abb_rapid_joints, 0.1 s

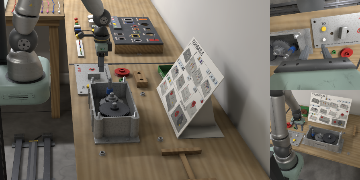R joints -5 10 2 139 -2 32 9, 362 36 136, 0 -1 -100, 2 100 -1, 45. Torso joints 577. Camera 173 -1766 957, 17 87 -46, 99 -16 6
MoveAbsJ [-5.1,9.7,1.7,138.6,-1.7,31.5,9.1], vmax, fine, tool0;
g_MoveTo 44.7;
Set_torso [576.6];

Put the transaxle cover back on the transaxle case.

MoveAbsJ [-11.2,12.6,4.0,138.6,-2.1,28.5,17.7], vmax, fine, tool0;
